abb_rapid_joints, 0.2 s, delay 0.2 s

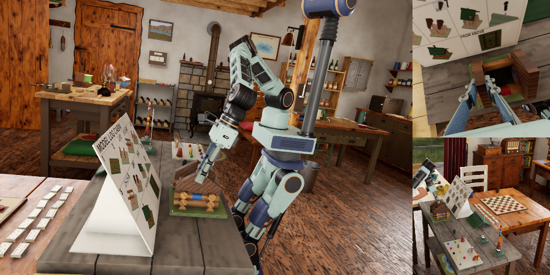R joints -31 56 45 82 -67 59 97, 434 494 124, 35 1 -94, 1 -100 -1, 22. Torso joints 410. Base. Camera 562 1354 457, -15 -96 -23, -98 12 14
MoveAbsJ [-30.6,56.4,44.9,82.5,-66.9,58.9,97.0], vmax, fine, tool0;
g_MoveTo 22.1;
Set_torso [410.3];
Set_base [0.0,0.0,0.0];

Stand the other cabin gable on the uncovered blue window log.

MoveAbsJ [-30.3,56.4,45.2,82.2,-66.0,59.4,96.0], vmax, fine, tool0;
g_MoveTo 0.0;
Set_base [0.1,0.2,0.0];
